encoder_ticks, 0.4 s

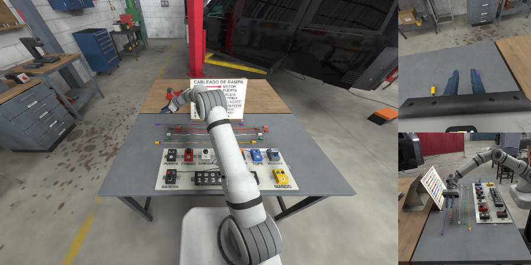R joints -18 55 65 67 56 75, 734 396 1018, 8 82 -56, 99 -10 -1, 24. Torso joints 528. Base. Head 0 46. Camera 4 150 1561, 70 0 -72, 0 -100 0
1844,2677,2782,2808,2682,2907,24,528,0,0,2048,2047,2570

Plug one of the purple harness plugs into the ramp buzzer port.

1810,2858,2591,2838,2631,2934,24,528,0,0,2048,2047,2570
